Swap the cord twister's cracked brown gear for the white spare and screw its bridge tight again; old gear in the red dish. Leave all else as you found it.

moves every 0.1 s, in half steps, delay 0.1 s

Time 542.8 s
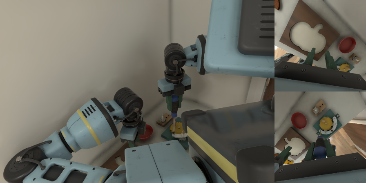C534 R525632406500600500597500523029e601577393 L484651380499600509528491596033e426610327

R499500503500610500500
R501508502500568500500
R500514500500516500500
R499510498500456500500
R501504497499408498500
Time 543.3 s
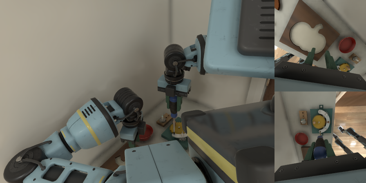C534 R525633407500600500588500452029e600576392 L484651380499600510528491596033e426610327

R502504499499386498500
R502504499499380498500
R502504499499380498500
R502504499500382500500
R503504501498382501500
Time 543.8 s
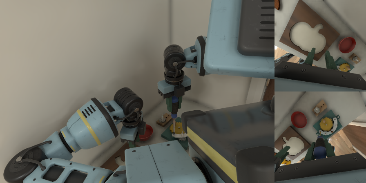C534 R525633406501600500588499548029e600579393 L484651380499600510528491596033e426610327

R503504501497380499500
R503504501499380498500
R502504499499380498500
R501504502499380498500
R501504502499382498500
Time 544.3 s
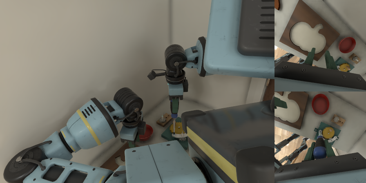C534 R526633406500600501497499600029e601581394 L484651380499600510528491596033e426610327

R501504502499382498500
R500504500499380498500
R500504500499380498500
R498504501499380498500
R498504501499380498500
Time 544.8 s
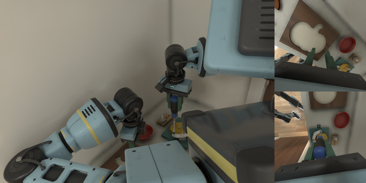C534 R526633407500600501409500542029e601583394 L484651380499600510528491596033e426610327

R498504501499382498500
R498504501499382498500
R497504499499380498500
R497504499499380498500
R499504498499388498500
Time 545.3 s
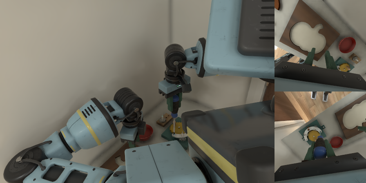C534 R525633407500600500421500438029e601585394 L484651380499600510528491596033e426610327

R499504498499430498500
R500504500500474500500
hold
hold
R500496500
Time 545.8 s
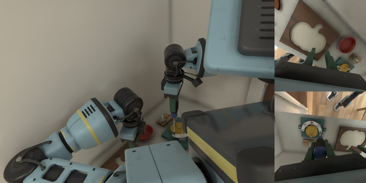C534 R525633407500600500464500407029e600585394 L484651380499600510528491596033e426610327

R500490500500508500500
R502488499500548500500e499484498
R502494499500592500500
R503500501500612500500
R503502501500616500500
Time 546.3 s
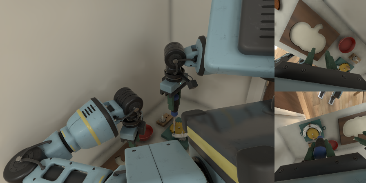C534 R525632407500600500426500433029e600583394 L484651380499600510528491596033e426609327

R503498501501616502500
R502498499501616502500
R501500497499618503500
R501500497499618503500
R501500497501618502500
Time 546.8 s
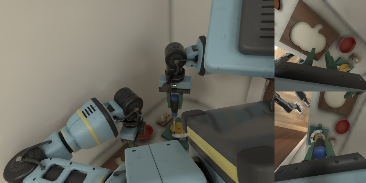C534 R526632407500600500407500536029e601582394 L484651380499600509528491596033e426609327

R501500497500616500500
R499500498500616500500e498484497
R499500498501618502500
R499498498501618502500
R499500498498616501500
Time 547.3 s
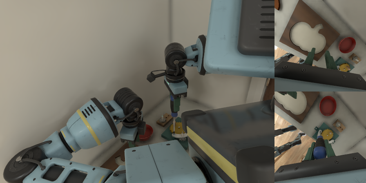C534 R526632406500600500479500598029e601580393 L484651380499600509528491596033e426609327

R499500498498616501500
R497498499501618502500
R497498499503618501500
R497500499500616500500
R498500501498616501500
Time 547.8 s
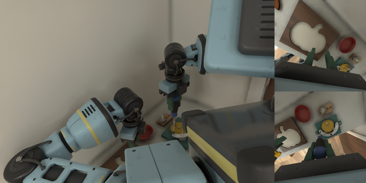C534 R525632406500600500584500554029e601578393 L484651380499600510528491596033e426609327

R499500503501618502500
R499500503501618502500
R498500501500608500500
R500506500500568500500
R500514500500516500500
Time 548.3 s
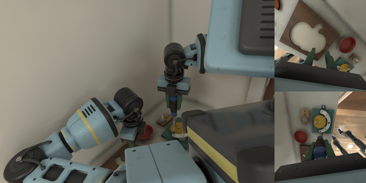C534 R525632407500600500589500455029e600575392 L484651380499600510528491596033e426609327

R502510499500456500500
R502504499499408498500
R502504499499386498500
R502504499499380498500
R502504499499380498500
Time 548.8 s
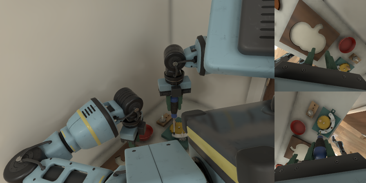C534 R525633406500600500599500517029e600577393 L484651380499600510528491596033e426609327

R502504499499382498500e501506502
R503504501500382500500
R503504501497380499500
R503504501497380499500
R500504500499380498500
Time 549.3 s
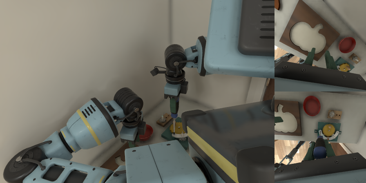C534 R526633406500600500529500596029e601579393 L484651380499600509528491596033e426609327

R500504500499380498500
R501504502499380498500
R501504502497382499500
R501504502499382498500
R500504500499380498500
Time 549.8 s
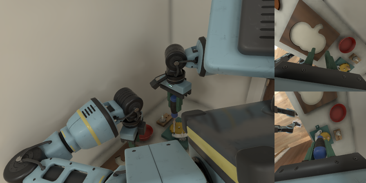C534 R526633407500600500428500570029e601582394 L484651380499600509528491596033e426609327

R500504500499380498500
R498504501499380498500
R498504501499380498500
R498504501499382498500
R497504499499382498500
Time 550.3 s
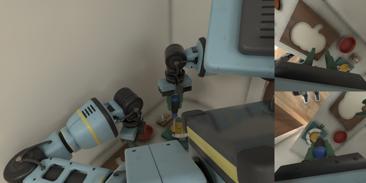C534 R526633407500600500406500467029e601584394 L484651380499600510528491596033e426609327

R497504499499380498500
R499504498499388498500
R499504498499430498500
R500504500500474500500
R500504500500494500500
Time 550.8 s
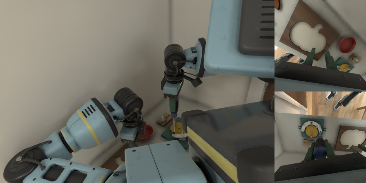C534 R525633407500600500463500407029e600585394 L484651380499600510528491596033e426609327

hold
R500502500
R500496500
R502490499500508500500
R502488499500548500500
R502494499500592500500
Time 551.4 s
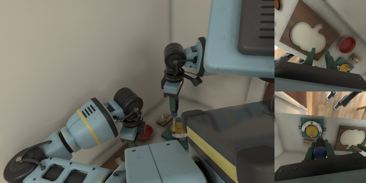C534 R525632407500600500457500410029e600584394 L484651380499600509528491596033e426609327

R503500501500612500500e502488499
R503500501501616502500
R503498501501616502500
R502500499499618503500
R501500497499618503500
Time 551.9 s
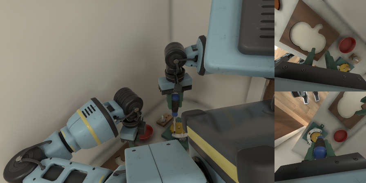C534 R526632407500600500402500482029e601582394 L484651380499600510528491596033e426609327

R501500497500616500500
R499500498500616500500
R499500498501618502500
R501500497501618502500
R501500497501616502500e502488499
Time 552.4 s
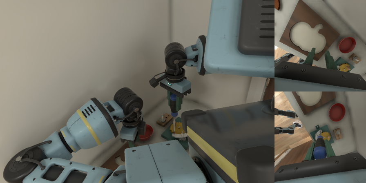C534 R526632407500600500449500586029e601581394 L484651380499600509528491596033e426609327

R499498498499616503500
R499498498499618503500
R499500498500618500500
R497500499500616500500
R496498501500616500500
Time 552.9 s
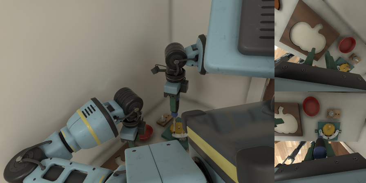C534 R526632406500600500553500585029e601579393 L484651380499600510528491596033e426610327

R498500501501618502500e495482496
R498500501501618502500
R498498501501618502500
R498500501498616501500
R499502503498608501500
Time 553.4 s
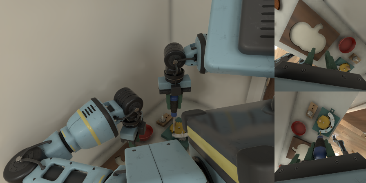C534 R525632406500600500600500490029e600575392 L484651380499600509528491596033e426609327

R500508500500568500500
R500512500500516500500
R502510499500456500500
R502504499500408500500
R502504499500386500500
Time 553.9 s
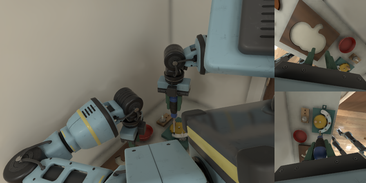C534 R525633406500600500596500474029e600575392 L484651380499600510528491596033e426609327

R502504499499382498500
R502504499499380498500
R502504499500380500500
R503504501500380500500
R503504501499382498500
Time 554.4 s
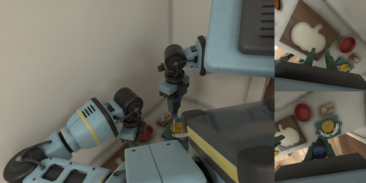C534 R525633406500600500575499566029e601578393 L484651380499600510528491596033e426609327

R501504502499382498500
R501504502499380498500
R501504502499380498500
R501504502497380499500
R501504502497382499500
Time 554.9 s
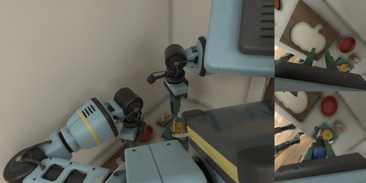C534 R526633407500600501464500593029e601581394 L484651380499600510528491596033e426609327

R500504500499382498500
R500504500499380498500
R500504500499380498500
R498504501499382498500
R498504501499380498500
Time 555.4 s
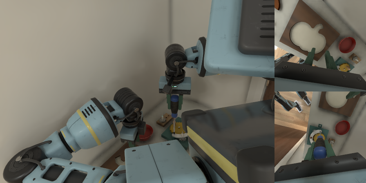C534 R526633407500600501401500511029e601583394 L484651380499600510528491596033e426609327

R498504501499380498500
R498504501499380498500
R497504499499382498500
R499504498499390498500
R499504498499430498500
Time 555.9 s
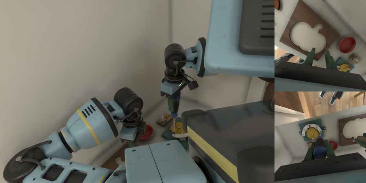C534 R525633407500600500437500423029e601584394 L484651380499600510528491596033e426609327

R500504500499472498500
hold
hold
R502496499500500500500
R502490499500508500500
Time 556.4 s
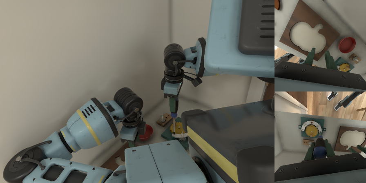C534 R525633407500600500464500407029e600585394 L484651380499600510528491596033e426609327

R502488499500548500500
R502494499500592500500e502488499
R503500501500612500500
R503500501501616502500
R502498499501618502500
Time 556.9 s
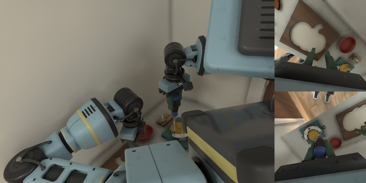C534 R526632407501600500413501451029e600583394 L484651380499600509528491596033e426610327

R502500499499618503500
R502500499499616503500
R502500499500616500500
R501500497500618500500e501484497
R499500498501618502500
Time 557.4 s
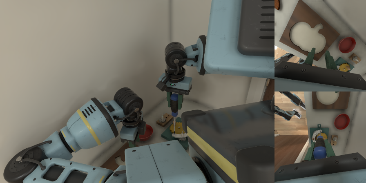C534 R526632407500600500417500555029e601582394 L484651380499600509528491596033e426610327

R499498498501616502500
R501500497499616503500
R499500498501618502500
R499498498500618500500
R496498498500616500500
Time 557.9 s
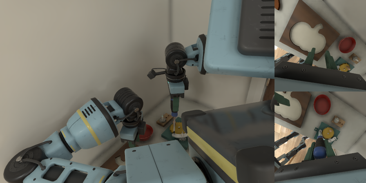C534 R526632406500600500512500599029e602578393 L484651380499600509528491596033e426610327

R497500499501616502500
R498500501501618502500
R500500500499618503500
R498500501498616501500
R498500501500616500500e497484495
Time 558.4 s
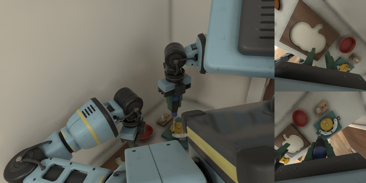C534 R525632406500600500594500534029e601576393 L484651380499600510528491596033e426610327

R498500501500618500500
R498500501500610500500
R500508500500568500500
R500512500500516500500 L500500500
R502510499500454500500
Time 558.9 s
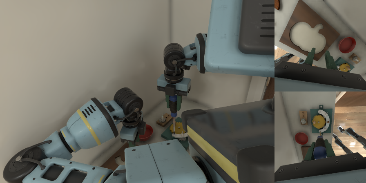C534 R525633406500600500588500452029e600573392 L484651380499600509528491596033e426609327

R502504499500408500500
R502504499500386500500
R502504499499382498500
R502504499499382498500
R502504499500382500500
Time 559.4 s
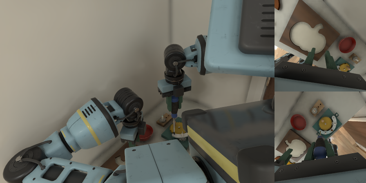C534 R525633406500600500592499538029e601576392 L484651380499600510528491596033e426609327

R503504501500380500500
R501504502497380499500
R501504502499382498500
R500504500499382498500
R501504502499382498500
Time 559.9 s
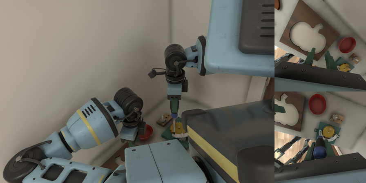C534 R526633406500600501508499600029e601579393 L484651380499600509528491596033e426609327

R501504502497380499500
R501504502497380499500
R500504500499382498500
R500504500499382498500
R500504500499380498500
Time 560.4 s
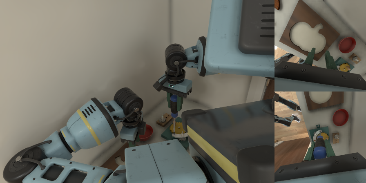C534 R526633407500600501421500561029e601582394 L484651380499600509528491596033e426609327

R498504501499380498500
R498504501498382497500
R498504501498382497500
R499504498499380498500
R499504498499380498500
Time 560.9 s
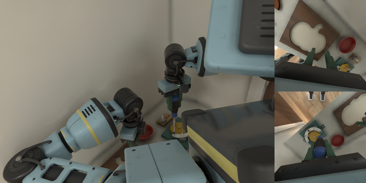C534 R525633407500600500415500447029e601583394 L484651380499600509528491596033e426609327

R499504498499390498500
R500504500499430498500
hold
hold
hold
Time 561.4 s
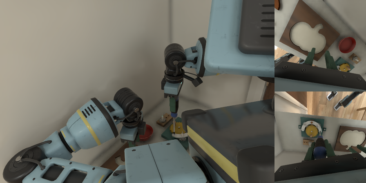C534 R525633407499600500464500407029e601584394 L484651380499600510528491596033e426609327

R500496500
R500490500499508498500
R502488499500548500500
R502494499500592500500e502484499
R503498501500612500500
R503500501501616502500
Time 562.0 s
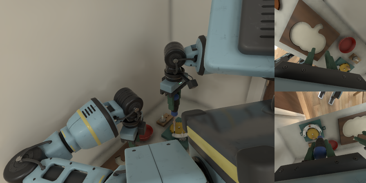C534 R525632407500600500426500433029e601582394 L484651380499600509528491596033e426609327

R502500499501616502500
R502500499498618501500
R502498499498618501500
R502500499501616502500
R501500497501616502500
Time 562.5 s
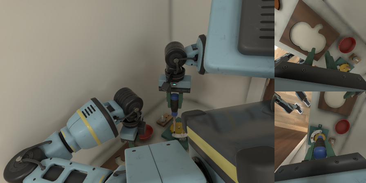C534 R526631407500600500407500536029e601581394 L484651380499600510528491596033e426609327

R501500497500618500500
R499500498500618500500
R499500498501616502500
R499500498501616502500
R499500498500618500500e499484496
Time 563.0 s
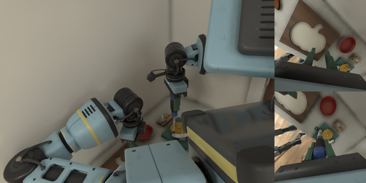C534 R526632406500600500490500599029e601579393 L484651380499600509528491596033e426610327

R498498497500618500500
R497498499501616502500
R498500501501616502500
R498500501501618502500
R497500499501618502500
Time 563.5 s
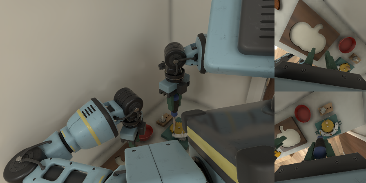C534 R525631406500600500584500554029e601576392 L484651380499600509528491596033e426609327

R498500501498616501500
R498500501498616501500
R499500503500610500500e496482493
R500506500500568500500
R500512500500516500500
